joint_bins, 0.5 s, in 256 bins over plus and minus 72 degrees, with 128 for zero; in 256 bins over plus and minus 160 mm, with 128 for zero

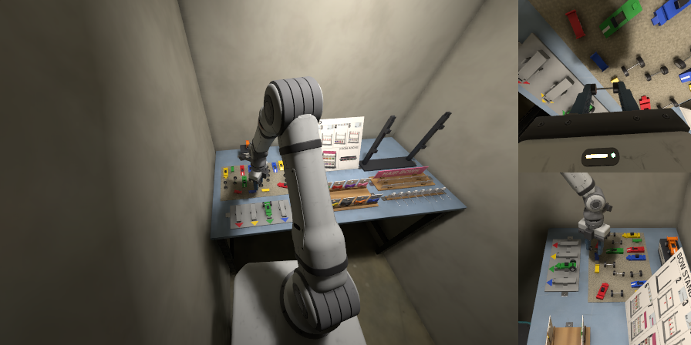R joints -14 37 111 0 32 -48, 543 121 883, 0 0 -100, 88 -47 0, 43. Torso joints 532. Base. Head -3 48. Camera 2 146 1563, 67 -3 -74, -5 -100 0

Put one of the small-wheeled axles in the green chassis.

130 117 159 129 108 196 77 128 128 128 128 128 128
